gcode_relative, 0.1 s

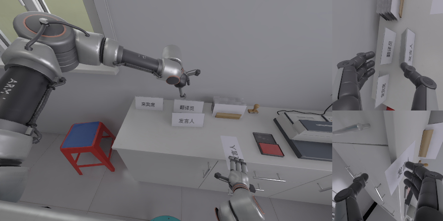R 399 -297 -5, 77 -22 -60, 60 -8 80, 84, tips 0 -55 145, 23 48 146, 0 46 146, -23 46 146. L 693 -23 246, 39 -29 -87, -92 -6 -39, 59, tips 0 39 145, 23 -38 147, 0 -38 147, -23 -38 146. Base. Camera 130 10 645, 70 8 -71, 12 -99 0

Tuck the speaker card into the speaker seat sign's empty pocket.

T1 G91 G1 X0.9 Y0.6 Z0.8 A-0.8 B-2.8 C-2.3 S74.3
T1 M100 (thumb) 0.0 1.2 0.0
T1 M100 (index) 0.0 -1.7 0.0
T1 M100 (ring) 0.0 -1.7 0.0
T2 G91 G1 X0.0 Y0.0 Z0.0 A0.0 B0.0 C0.0 S59.8
